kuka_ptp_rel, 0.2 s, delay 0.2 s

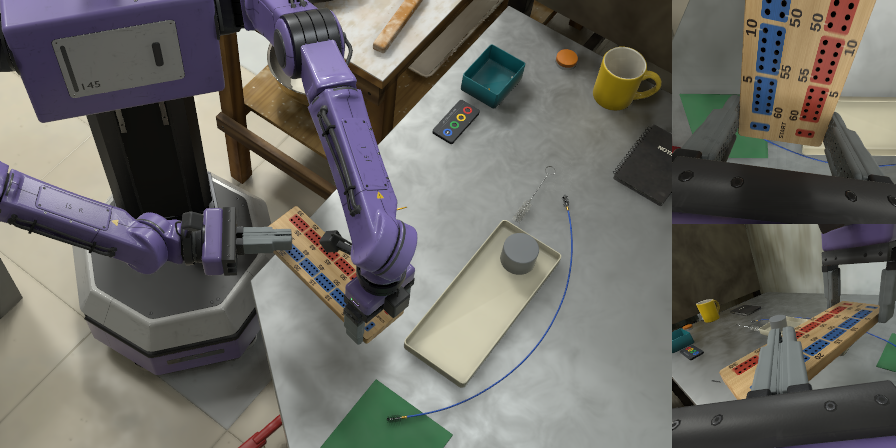R joints 110 12 56 94 104 -35 22, 511 196 171, 20 98 0, 98 -20 1, 1. L joints 126 7 1 48 23 -93 52, 654 306 139, 0 0 -100, -48 88 0, 80. Torso joints 679. Camera 1282 78 1485, -51 13 -85, 24 97 1

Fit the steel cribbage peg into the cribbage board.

R: PTP_REL {A1 -0.43, A2 -0.16, A3 -0.01, A4 -0.14, A5 0.14, A6 -0.12, A7 -0.40}
R: GRIP(0.1)
L: GRIP(69.5)
